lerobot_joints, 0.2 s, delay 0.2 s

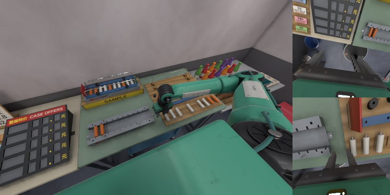R joints 68 61 -90 133 -111 83 74, 393 -241 909, 0 1 -100, -1 -100 -1, 35. L joints 19 104 -1 132 112 -94 41, 352 413 1173, 0 0 -100, 0 -100 0, 110. Torso joints 689. Base. Head -22 50. Camera 125 -28 1475, 60 -24 -77, -37 -93 0
{"right_j1.pos": 68.0, "right_j2.pos": 60.6, "right_j3.pos": -90.2, "right_j4.pos": 132.8, "right_j5.pos": -111.1, "right_j6.pos": 82.8, "right_j7.pos": 74.0, "right_grip.pos": 31, "left_j1.pos": 19.2, "left_j2.pos": 103.9, "left_j3.pos": -1.0, "left_j4.pos": 132.2, "left_j5.pos": 112.3, "left_j6.pos": -94.4, "left_j7.pos": 40.6, "left_grip.pos": 100, "t1.pos": 688.7, "forward.pos": 0.0, "left.pos": 0.0, "turn_left.pos": 0.0, "pan.pos": -22.0, "tilt.pos": 49.9}

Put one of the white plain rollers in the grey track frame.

{"right_j1.pos": 66.3, "right_j2.pos": 68.4, "right_j3.pos": -90.2, "right_j4.pos": 132.7, "right_j5.pos": -111.7, "right_j6.pos": 79.5, "right_j7.pos": 66.8, "right_grip.pos": 31, "left_j1.pos": 18.9, "left_j2.pos": 103.9, "left_j3.pos": -0.8, "left_j4.pos": 132.1, "left_j5.pos": 112.3, "left_j6.pos": -94.4, "left_j7.pos": 40.6, "left_grip.pos": 100, "t1.pos": 688.7, "forward.pos": 0.0, "left.pos": -0.1, "turn_left.pos": 0.0, "pan.pos": -21.9, "tilt.pos": 49.9}
